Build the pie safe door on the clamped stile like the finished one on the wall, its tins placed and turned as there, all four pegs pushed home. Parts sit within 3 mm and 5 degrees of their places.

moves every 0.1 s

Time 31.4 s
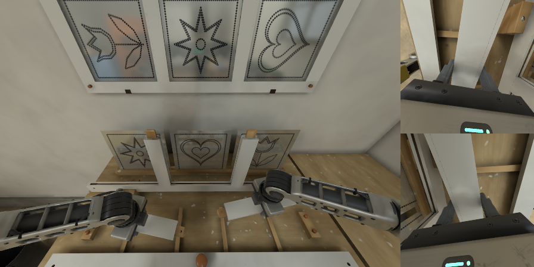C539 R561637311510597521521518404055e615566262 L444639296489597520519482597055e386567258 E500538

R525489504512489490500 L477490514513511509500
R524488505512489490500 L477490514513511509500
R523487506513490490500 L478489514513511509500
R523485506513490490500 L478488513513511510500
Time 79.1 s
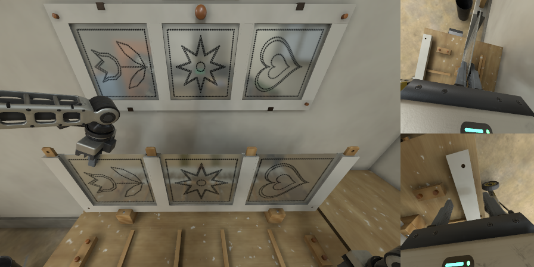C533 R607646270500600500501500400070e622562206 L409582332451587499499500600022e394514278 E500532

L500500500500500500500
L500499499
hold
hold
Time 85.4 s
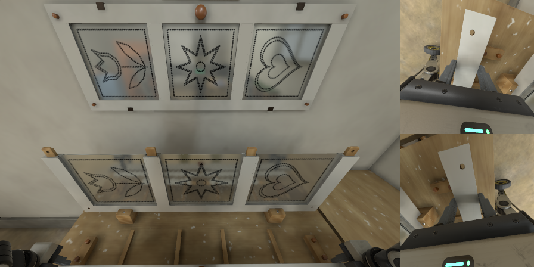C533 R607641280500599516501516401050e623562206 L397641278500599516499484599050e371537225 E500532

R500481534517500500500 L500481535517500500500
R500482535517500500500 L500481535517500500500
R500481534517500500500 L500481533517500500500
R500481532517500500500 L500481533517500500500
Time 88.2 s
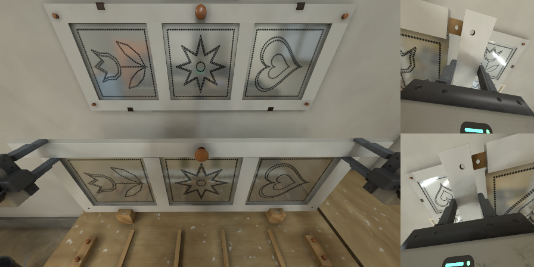C533 R607558324499502600500600498050e609580200 L397558322499501600500400501050e376534202 E500532

R500485501 L500485501
L500495500501500500500
hold
hold
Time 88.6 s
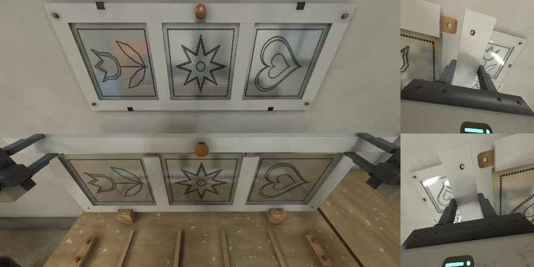C533 R607554324499500600500600500050e610580202 L397554322499500600500400500050e376533201 E500532

hold
hold
R500500507 L500500508
R500501515 L500501516
R500503521501500500500 L500503521
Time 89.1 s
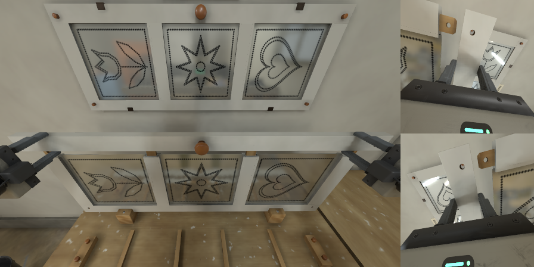C533 R607555327499500600500600500050e611581205 L397555325499500600500400500050e375534205 E500532

R500505520 L500505520
R500507513 L500507513501500500500
R500509505 L500509505
R499510500 L500509500
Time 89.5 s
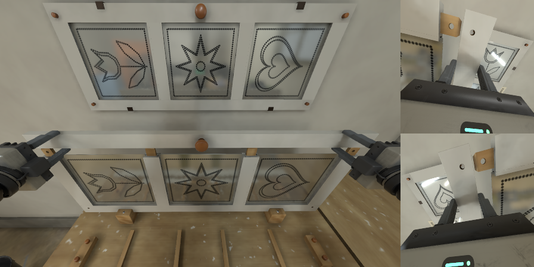C533 R607558333499500600500600500050e611583210 L397558331499500600500400500050e373535212 E500532

R500509499 L500509499
R500510500 L500510500
R500511500 L500511500
R500511500 L500511500
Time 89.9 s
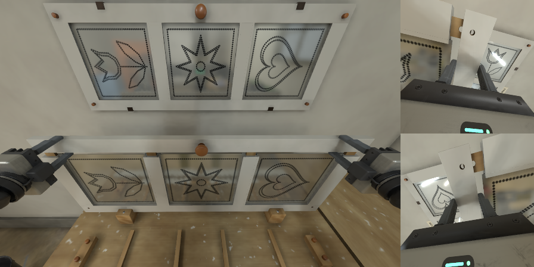C533 R607562333499500600500600500050e610584209 L397562331499499600500400499050e372535214 E500532

R500511499 L500510499
R500510499 L500510500
R500509500 L500509500
R500505500 L500506500
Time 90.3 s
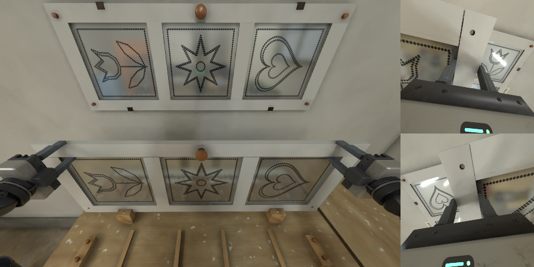C533 R607567333499499600500600501050e609585208 L397567331499499600500400499050e372536216 E500532

hold
hold
hold
R500502500499500500514 L500502500499500500514
R500501500 L500501500
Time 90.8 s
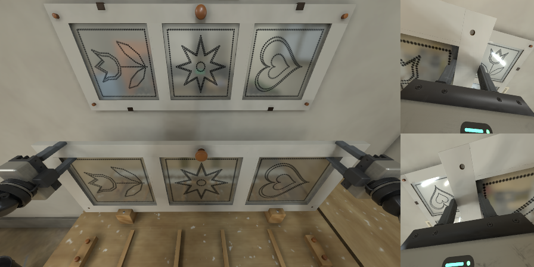C533 R607567333499499600500600501051e608585208 L397567331499499600500400499061e372536217 E500532

hold
hold
R500499500
hold
hold
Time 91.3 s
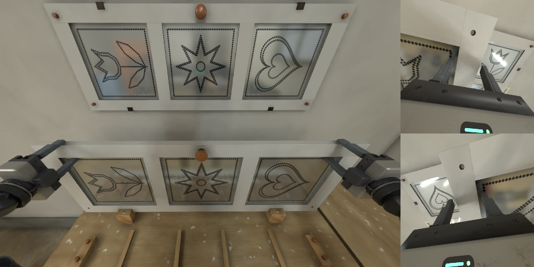C533 R607567333499500600500600500064e609585208 L397567331499499600500400499064e372536216 E500532

hold
R500500489 L500500490
R500502478499500500500 L500502479499500501500
R498513471495500498500 L501510471495500502500
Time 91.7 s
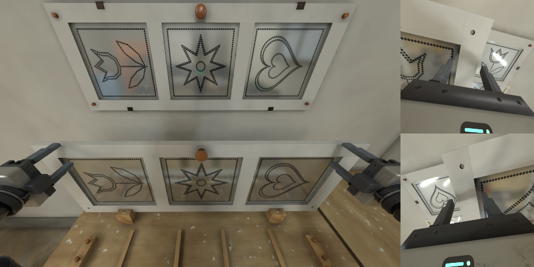C533 R607568327499501600500600499064e608583203 L397568325499500600501400500064e373535212 E500532

R496527472491501495500 L502522471490500505500
R495539483486501493500e492495481 L503532481486500507500
R494544494484500492468e497500496 L502537491483500508468
R494546500482499491500e503500505 L503539497482501509500
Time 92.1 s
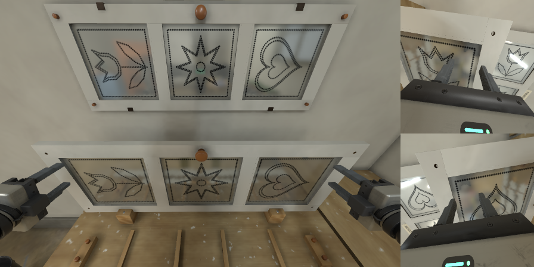C533 R604584321501521598511597479037e606580195 L398581318498522598511403522043e374531208 E500532

R494545501482498491500e507499509 L503538498482502509500
R494541500482498492500 L502538497482502509500
R494539498482497492500 L502538496482503508500
R495535496481496493500 L502537495482504508500
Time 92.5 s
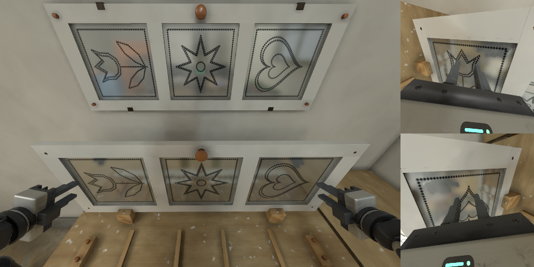C533 R602602320502546589524586455032e609579199 L399598317498546589524414545032e372530215 E500532

R496533494481496493500 L502536493482504508500
R497531492482496494500 L502536490482504507500
R498529491482495494500 L502535488482505507500
R499527489481494494500e518482518 L501534487482506507500
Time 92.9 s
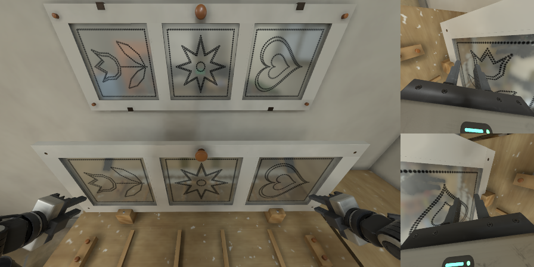C533 R601613317501565576533571438032e617573206 L400611313497565576534429562032e371531222 E500532

R500526487481494495500 L500533485482506506500
R502525486482494495500 L499532483482506505500
R503525485482493495500 L499531482482507505500
R505525484482492496500 L498529482482508504500
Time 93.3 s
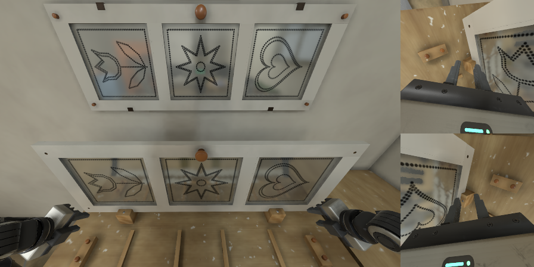C533 R602626311501585553546546424032e624565214 L399626305498584554547453575032e371534227 E500532

R507525483482492496500 L496528483482508504500
R509524482482491497500 L495527483482508503500
R510524482483491497500 L494526483481509503500
R511523481483491497500e503495515 L493524483481509502500
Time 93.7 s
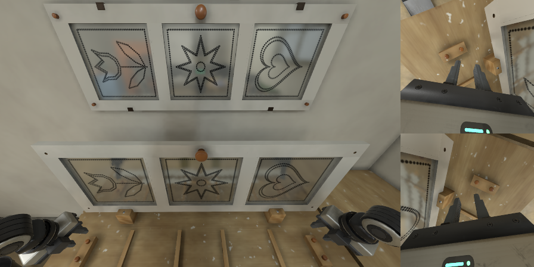C533 R606636303501596530558524422032e628556223 L397637298499595530558476578032e371539232 E500532

R512523480483490498500e499505511 L492522484482509502500
R512522480483490499500 L490520485483509501500
R512521480484491499500 L490518485484508501500
R510516484487493499500 L492513488487507501500
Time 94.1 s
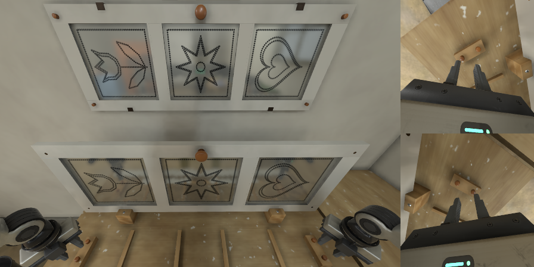C533 R610644295500600509568506427032e627560227 L393645293500600509567494574032e372544236 E500532

R507511489491495500500 L495508491491505500500
R504505494495497500500 L497504496495503500500
hold
hold
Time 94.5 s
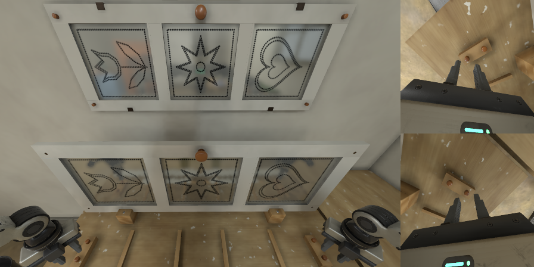C533 R612647292500600500571500430032e626562228 L392647290500600500570500571032e372547238 E500532

L500500500
R500501500 L500501500
R499508501 L500507500
R499515501 L499514500500499500500
R499518501 L499518499
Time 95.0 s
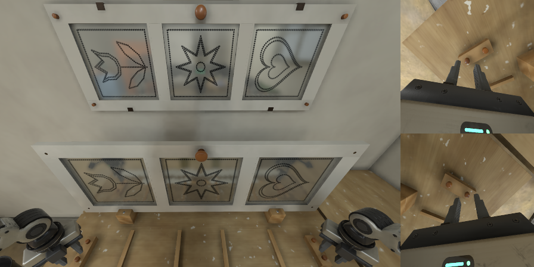C533 R612651293500600500571500430032e625565229 L392651290500600500570500572032e373548239 E500532

R500518500501500500500 L500519500
R500516500 L500516500
R500513500 L500513500
R500507501
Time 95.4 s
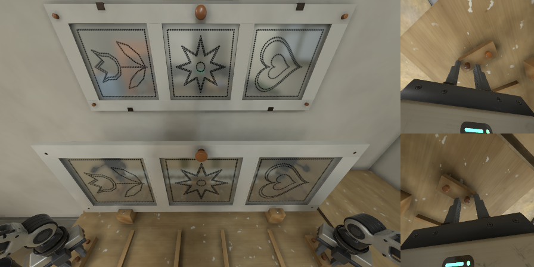C533 R612658293500600500571500430032e623570229 L392658290500600500570500572032e374552241 E500532

L500502500
L500500500
R500500499500500500468 L500500500500500500468
hold
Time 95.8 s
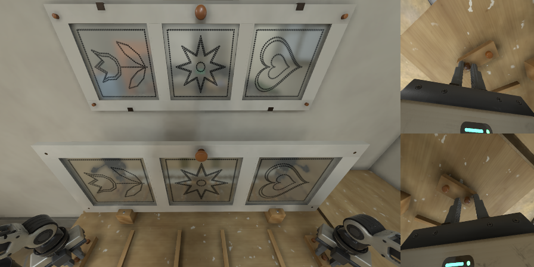C533 R612658293500600500571500430030e623571229 L392658290500600500570500572018e374553242 E500532

hold
hold
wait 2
R500489500 L500490500
R500478501 L500480500
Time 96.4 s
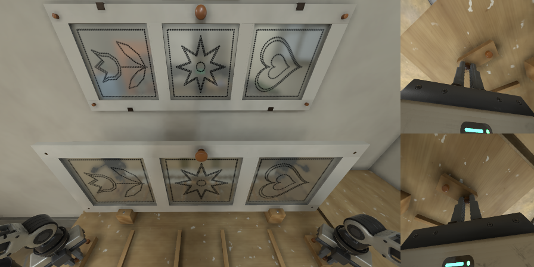C533 R612656292500600500571500430012e623569228 L392656290500600500570500572012e374552241 E500532

R502469504502499499500 L500471501502501501500
R504467508505498499500 L500468502503502503500
R507475514510495497500 L499475506507503507500
R509486520515493496500 L499486509511505510500
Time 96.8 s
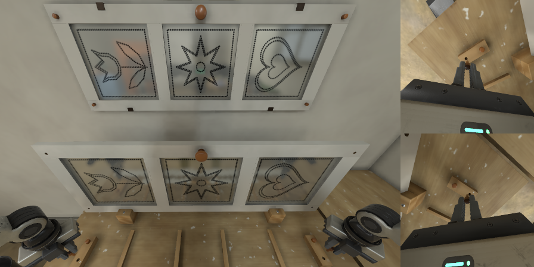C533 R614644296502600508574504433012e628558228 L392644292495600506572500570012e372545237 E500532

R510494522517492495500e503490494 L499493510513506512500
R510497521518492495500 L499495511514506512500
R510499519518492494500 L499497512514505511500
R510498518518493494500 L498498511514505510500
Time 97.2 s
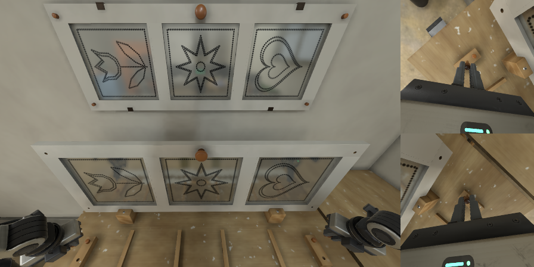C533 R617642304506595531581513443012e629554226 L391642295481595523577500564012e372544235 E500532

R509499516518493494500 L497498511515506510500
R508500513518493494500 L496498511516506510500
R508500511518493494500 L495498512516506509500
R508500510517493494500 L494498512516506508500
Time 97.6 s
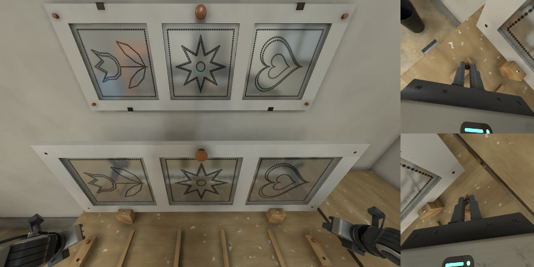C533 R621642310510583555588519456012e627558219 L390641300471584545582498558012e372546235 E500532

R508500509517493493500 L492498512516507508500
R507500508518493493500 L491498512516507508500
R506500506518493493500 L490497512516508507500
R506500505518494493500 L490498511515509506500
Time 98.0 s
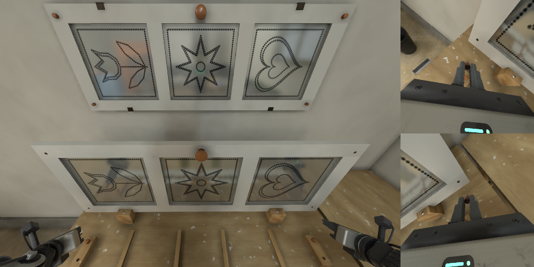C533 R624642314509562577594520473012e620570210 L386640306468566568588495547012e372548235 E500532

R505500505518494493500 L490499511515510506500e501505503
R505501504517494493500 L489499511515510506500
R504501503517494493500 L489498512516510506500
R503501503518494492500 L490501510515510505500
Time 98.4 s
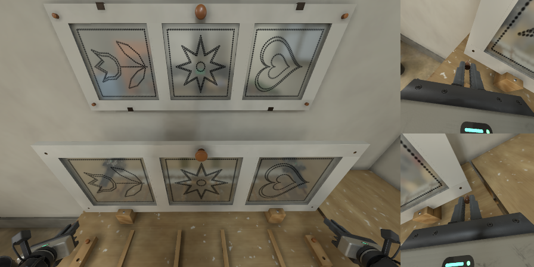C533 R626642316507540591598515486012e609583205 L381640310474546585594494532012e373552236 E500532

R502502503518494492500e477525508 L491502510515511505500
R501503504517494493500 L492503510515511505500
R498505506517495493500 L495505509515510505500
R495507508516496493500 L498507509515510505500
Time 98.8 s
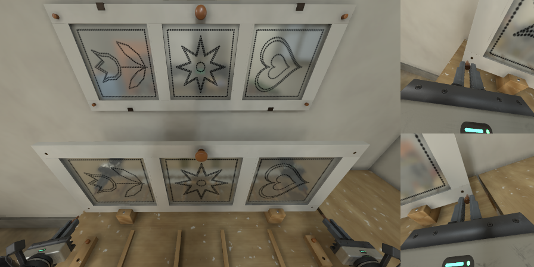C533 R627644317502515599600506497012e600594210 L378642314485524596599496516012e376561239 E500532

R493506509514497494500 L501509509515509504500
R493505508510498496500 L503510508515508503500
R495503504 L504509505512506503500
R498501501 L504506503508504502500
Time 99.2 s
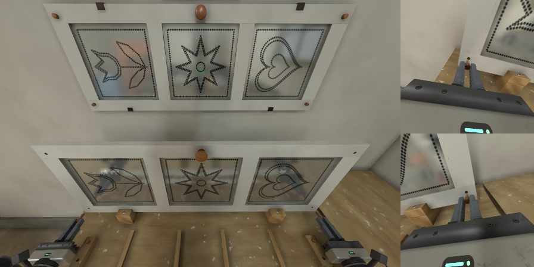C533 R624646320500500600600500500012e594600219 L379646317497504600600499503012e383574242 E500532

R500500500 L502503502504502501500
hold
L500500500
hold
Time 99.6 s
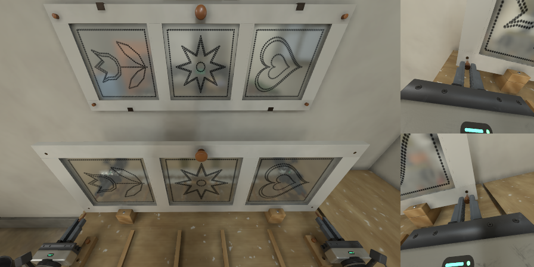C533 R624646320499500600600500501012e594600219 L380646318499500600600500501012e385577243 E500532

hold
R500499504 L499500504
R499499508 L499500509
R499500511 L500500511
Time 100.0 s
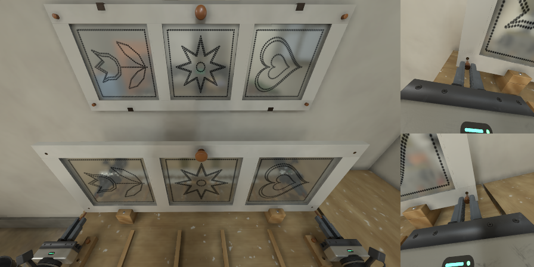C533 R624646322499500600600500501012e594600220 L379646320499500600600500501012e386577244 E500532

R500501511 L500499511
R500500511 L499499511
R500500509 L500500510
R500500506 L500500506
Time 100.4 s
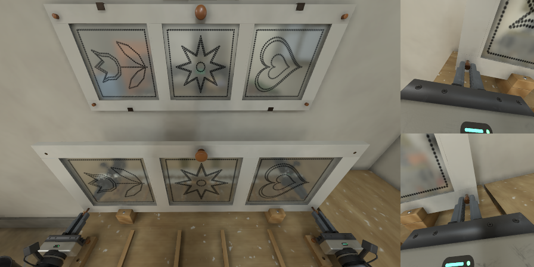C533 R624646327499500600600500501012e594600224 L379646324499500600600500501012e387578246 E500532

hold
R500500500
hold
R500500500
R500500504 L500500504
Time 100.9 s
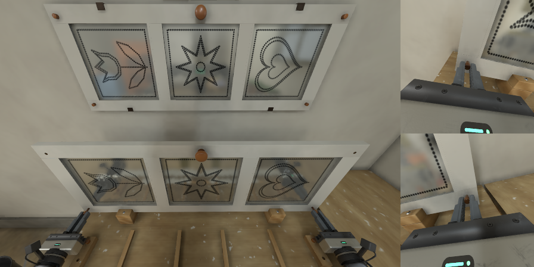C533 R624646327499500600600500501012e594600225 L379646325499500600600500501012e387578246 E500532

R500500508 L500500509
R500500511 L500500511
R500500510 L500501510
R500499506 L500500506
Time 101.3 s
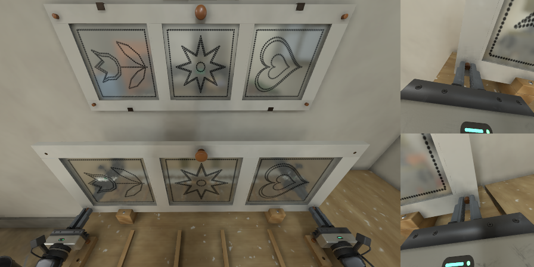C532 R624646331499500600600500501012e594600229 L379646329499500600600500501012e388579248 E500532

R500500503
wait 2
R500500501 L500500501
R500500500 L500500500
hold
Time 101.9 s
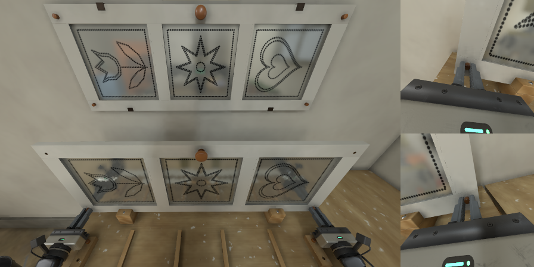C533 R624646331499500600600500501012e594600228 L379646328499500600600500501012e388579248 E500532

R500500500500500500518 L500500500500500500518
hold
hold
hold
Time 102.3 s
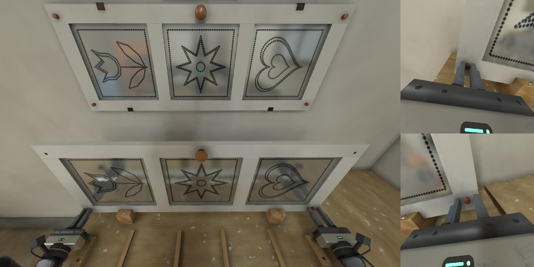C533 R624646331499500600600500501030e594600228 L379646328499500600600500501012e388579247 E500532

hold
hold
hold
hold
R500500490 L500500489
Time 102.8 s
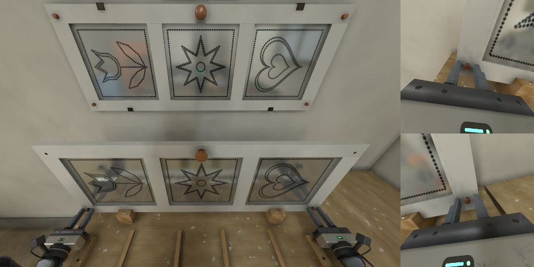C533 R624646330499500600600500501030e594600228 L379646328499500600600500501030e388579247 E500532

R501500480 L500500479499500500500
R504499474496502501500 L497497475496498499500
R508497477491504503500 L495493479492494498500
R509496485487506504500 L494491486488491497500
